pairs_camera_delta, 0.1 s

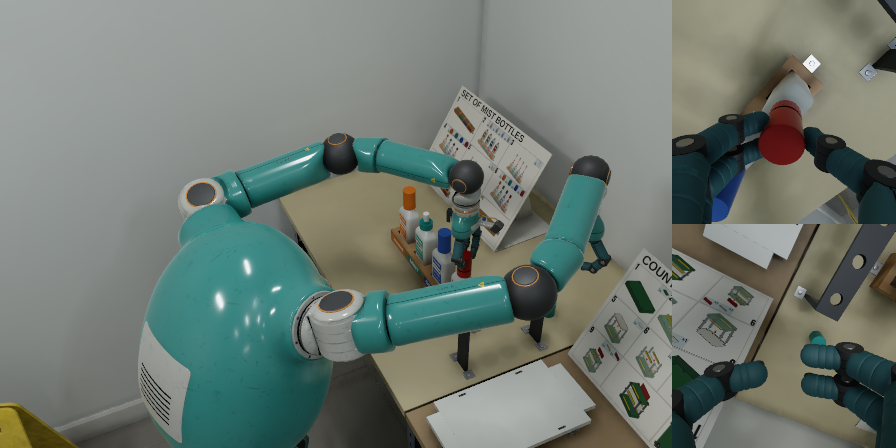R 498 88 1489, 9 77 63, -78 -34 53, 22, tips 0 -20 129, 12 19 131, -12 19 130. L 295 76 1632, 11 74 66, -48 62 -62, 23, tips 0 21 145, 12 -19 147, -12 -19 146. Base. Camera 2078, -8 -77 -63

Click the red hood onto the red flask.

R: position x=+0 y=+0 z=+0 grip=+1 thumb thumb_x=+0 thumb_y=-1 thumb_z=+0 index index_x=+0 index_y=+0 index_z=+0 middle middle_x=+0 middle_y=+0 middle_z=+0 | L: position x=-1 y=+1 z=+1 rotation rx=+1.8 ry=+18.1 rz=+14.8 grip=-15 thumb thumb_x=+0 thumb_y=-21 thumb_z=-9 index index_x=+0 index_y=+18 index_z=-6 middle middle_x=+0 middle_y=+15 middle_z=-6 | base forward=+0 left=+0 turn_left=+0.0
